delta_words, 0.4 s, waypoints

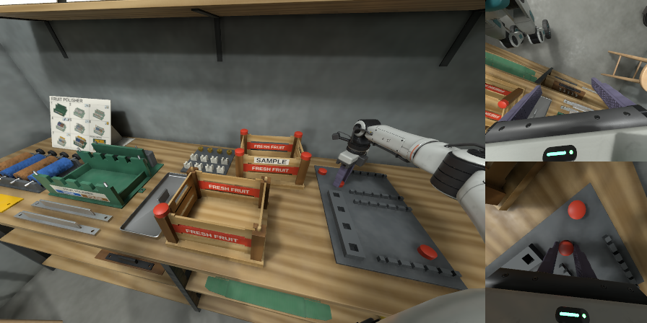R 430 503 518, 0 100 1, 84 0 55, 37. L -463 230 77, 0 100 0, -94 0 -34, 128. Base. Camera 527, 0 60 80, 100 0 0

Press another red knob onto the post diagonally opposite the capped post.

R up 25 tipaway 0 close 11 B500500500
